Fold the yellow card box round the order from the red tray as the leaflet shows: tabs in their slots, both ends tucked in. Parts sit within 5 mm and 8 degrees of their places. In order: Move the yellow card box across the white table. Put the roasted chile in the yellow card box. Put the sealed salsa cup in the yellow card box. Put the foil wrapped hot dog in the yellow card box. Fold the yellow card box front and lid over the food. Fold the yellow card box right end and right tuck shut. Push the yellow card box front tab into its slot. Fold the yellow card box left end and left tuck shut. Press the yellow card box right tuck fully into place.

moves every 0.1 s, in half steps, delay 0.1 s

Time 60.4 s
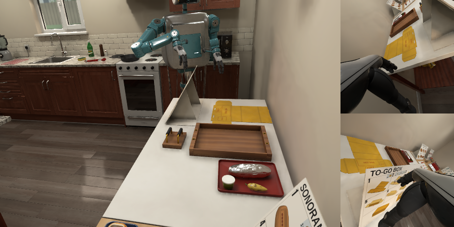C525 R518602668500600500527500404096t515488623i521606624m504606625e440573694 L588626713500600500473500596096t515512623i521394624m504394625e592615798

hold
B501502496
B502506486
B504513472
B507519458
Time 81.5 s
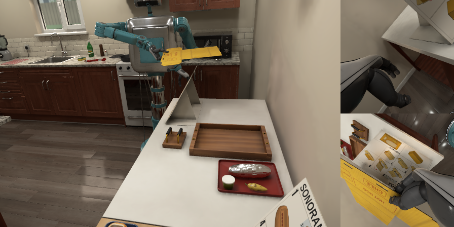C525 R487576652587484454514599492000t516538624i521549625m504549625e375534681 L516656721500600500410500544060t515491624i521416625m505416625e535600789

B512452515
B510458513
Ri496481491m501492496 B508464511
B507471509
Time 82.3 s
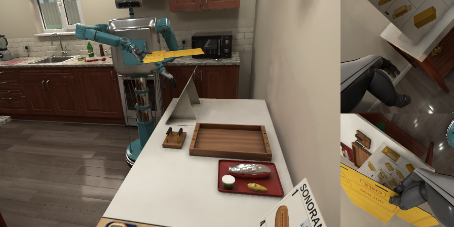C525 R465576648590484460515599493000t516538624i522549625m505550625e353534671 L489656719500600500408500538060t515491624i521416625m505416625e508600788

B506498501
Rm502494497 B513496502
B520494502
B527492503
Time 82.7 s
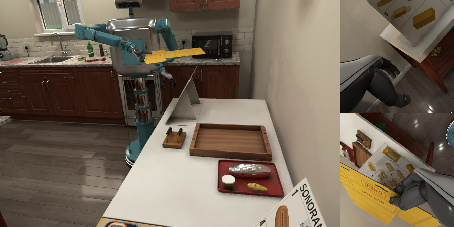C525 R464576645590484460515599493000t516538624i522549625m503550625e352534666 L488656715500600500407500538060t515491624i521416625m505416625e506600783

Rm501492496 B533490504
B538488505
B543487506
B547485506
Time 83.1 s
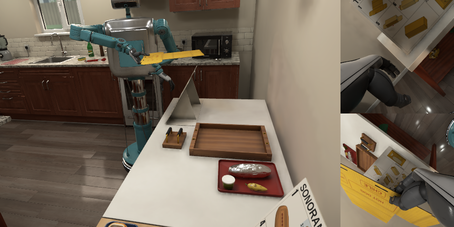C525 R461576630591484461515599493000t516538624i522549625m504550625e348534648 L484656701500600500407500537060t515491624i521416625m505416625e500600768

B552484506
B556483507
B559482508
B562482508
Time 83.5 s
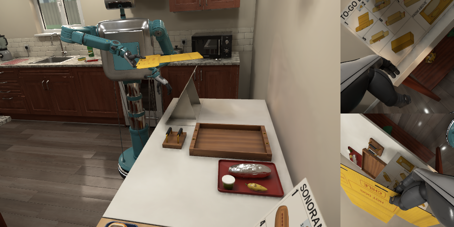C525 R457576611591484463515599494000t516538624i522549625m504550625e345534629 L479656681500600500406500535060t515491624i521416625m505416625e495600751

B565481508
B567480508
B568480508
B568480509
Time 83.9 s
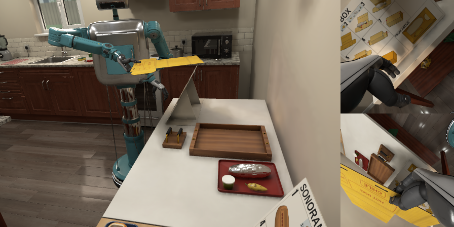C525 R452576579592484465515599494000t516538624i522549625m504550625e338534590 L472656650500600500405500532060t515491624i521416625m505416625e485600717

B568479509
B567479508
B566480508
B565481508
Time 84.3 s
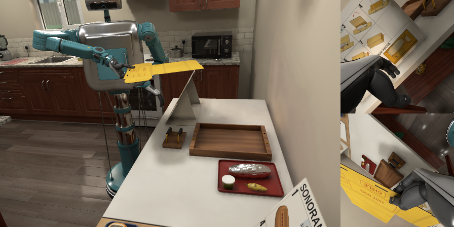C525 R447576549593484468515599495000t516538624i522549625m504550625e334534558 L465656621500600500405500530060t515491624i521416625m505416625e477600689

B563482508
B560482508
B556483507
B552484506
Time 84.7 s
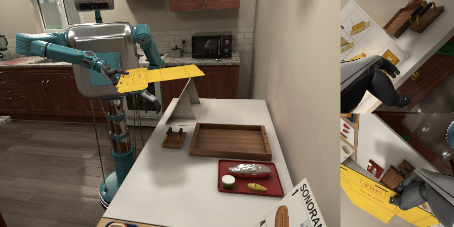C525 R445576525594484470515599495000t516538624i522549625m504550625e331534536 L461656598500600500404500528060t515491624i521416625m505416625e472600669

B547486506
B543487506
B538489505
B532490504
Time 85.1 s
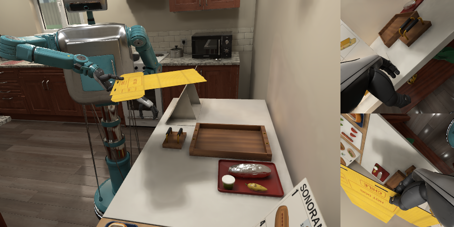C525 R443576504595484472515599495000t516538624i522549625m504550625e329534512 L458656577500600500403500526060t515491624i521416625m505416625e467600648

B526492503
B520494502
B514496502
B507498501
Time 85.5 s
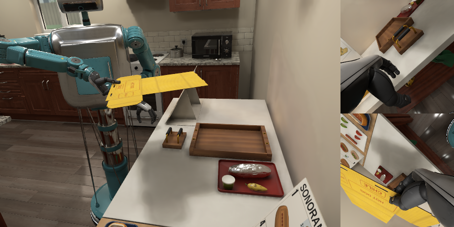C525 R442576492595484473516599495000t516538624i522549625m504550625e328534499 L456656565500600500403500525060t515491624i521416625m505416625e465600637

hold
hold
hold
hold
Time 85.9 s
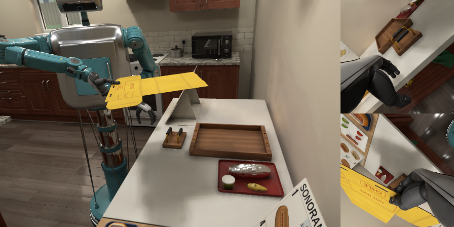C525 R442576491595484473516599495000t516538624i522549625m504550625e328534497 L456656564500600500403500525060t515491624i521416625m505416625e464600635

hold
R500526500500506500500t504531484m501491495
R500554502500510500500
R498580500500516500500
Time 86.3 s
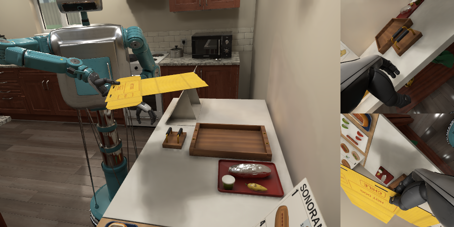C525 R442578491594484471515599495000t516538624i522549625m505550625e328536497 L456656564500600500403500525060t515491624i521416625m505416625e464600635

R496594497500520500500
R498604500500522500500
R498604500500522500500
R498606500500520500500
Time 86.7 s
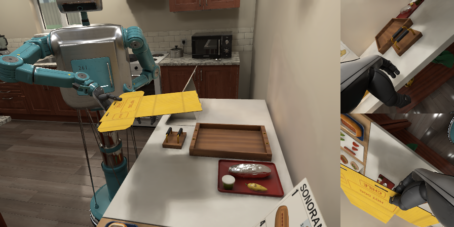C525 R441600490589484457514599493000t516538624i523549625m506550625e332560500 L456656563500600500403500525060t515491624i521416625m505416625e464600635

R498606500500520500500
R496604501500518500500
R498600502502516500500
R498596502502512500500
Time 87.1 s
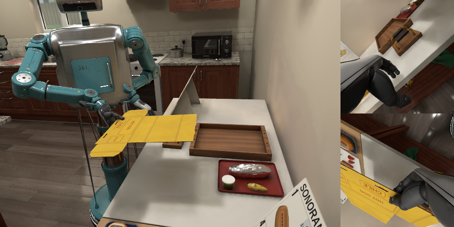C525 R440622489582484446513599491000t516538624i523549625m506550625e336579507 L456656563500600500403500525060t515491624i521416625m505416625e464600635

R498594502502508502500
R496592501502506502500
R496588501
R496586501502500502500
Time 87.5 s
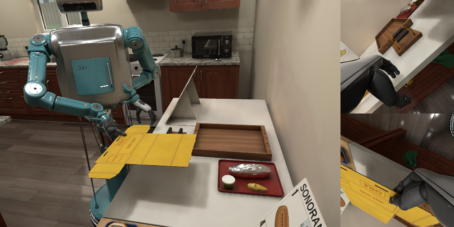C525 R440642489579486441512599492000t516538624i522549625m506550625e340590516 L456656563500600500403500525060t515491624i521416625m505416625e464600635

R496586501501500504500 L501500496
R496580499501500504500 L505496474500504500500
R498570502503500505500 L512492449500510500500
R498552500505500505500 L516488426500516500500
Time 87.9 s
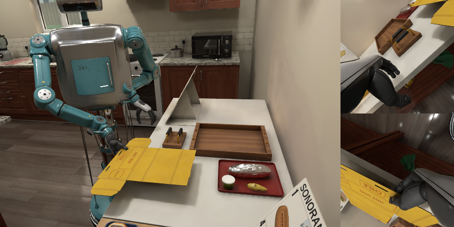C525 R439657489579487441510599492000t516538624i523549625m506550625e343596523 L456656561500600500403500526060t515491624i521416625m505416625e464601634

R500536500505500507500 L520484410500518500500e518538430
R500528500505500507500 L519480400500520500500e520536418
R500526500505500507500e509508516 L520480398500520500500e518532416
R500522500505500507500t505532485m499490495e509510518 L517478399500522500500e516526416
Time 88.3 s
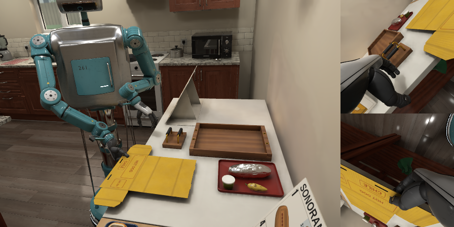C525 R439667489580493440505600496000t516538624i523549625m506550625e348599528 L460652540500600500408500539060t515491624i521416625m505416625e467610615

R498522500505500507500t503524490i497486494m499492496e508508514 L516474399498522500500e519520414
R500514500t501509497i499495498m500497499e507504507 L512472398498522500500e517514414
Rt500499500i501500500m502501500e504502503 L509472400500524502500e517510414
Ri502501501m502502500 L509470400500524502500e515504413
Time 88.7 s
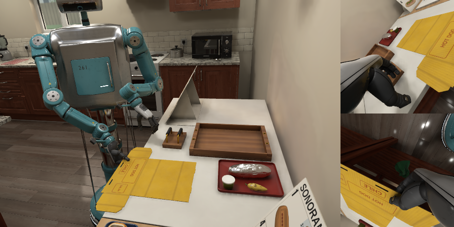C525 R439671489580498440502600499000t516538624i521549625m504550625e349600530 L462648522501600500414500552060t515491624i521416625m505416625e470613601

Rt500499500i501502501m501503500 L509470400498524500500e514498415
Rt500499499i500503501m501503500 L507474400498524500500e512492417
R496500501t500496499i500507500m500507500 L503482399498524500500e508488416
R483500513t500490499i500514500m499512500 L499496398500520500500
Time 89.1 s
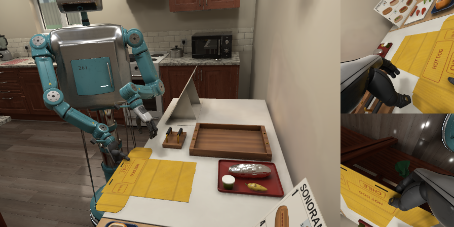C525 R439671489580498440502600499002t516535624i523551626m506553625e349600530 L464642500500600500425500566060t515491624i521416625m505416625e472613582

R467498522t499486500i499517500m499513499 L493514399500516502500
R458498528t499483501i499516500m499514500 L486532404498512502500
R455496530i499513499m499514500 L478548412498510500500e480482437
R455498532t500495500 L477554418498508500500e488476435
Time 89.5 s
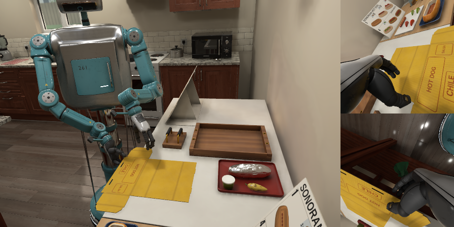C525 R432671494580498440502600499037t515518624i522570626m505570625e339601529 L461645477500600501434499575060t515491624i521416625m505416625e468608562

R455498532t500500499 L480554427498506500500e486474438
R460498529t500501500 L483544442e481480451
R467496522 L487532461498502502500e480486468
R481498513 L494518480
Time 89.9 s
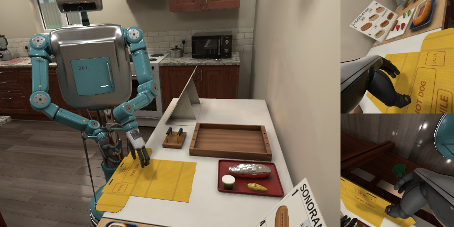C525 R423670501580498440502600499045t515516624i521576625m504577625e330602529 L457655462500600501437499578060t515491624i521416625m505416625e464604551

R495500505
hold
hold
hold
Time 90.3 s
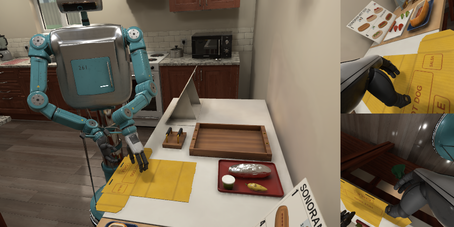C525 R422670502580498440502600499045t515516624i521576625m504577625e329602529 L456657461500600500438500578060t515491624i521416625m505416625e464603550

hold
L502502500
hold
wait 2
R496494499507508495500t500494500i500506500m500506500 L500518500
